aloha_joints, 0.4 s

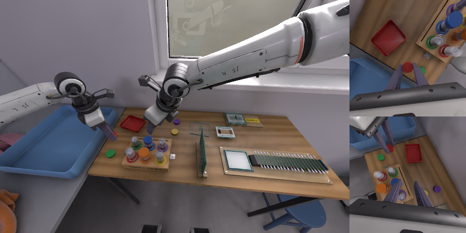R joints 119 6 -119 97 -74 41 27, 461 101 124, 23 36 -91, 85 -53 0, 45. L joints 74 62 -74 105 -96 89 -9, 458 303 61, 6 -7 -100, -78 -62 0, 36. Torso joints 276. Base. Camera 152 4 489, 72 3 -70, 5 -100 0
[1.299, 1.084, -1.298, 1.839, -1.674, 1.545, -0.166, 0.28, 2.075, 0.100, -2.075, 1.699, -1.292, 0.714, 0.477, 0.35, 0.276, 0.000, 0.000, 0.000]

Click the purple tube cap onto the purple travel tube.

[1.409, 1.028, -1.275, 2.071, -1.581, 1.664, 0.129, 0.20, 2.065, 0.083, -2.204, 1.587, -1.317, 0.683, 0.691, 0.37, 0.276, 0.000, 0.000, 0.000]
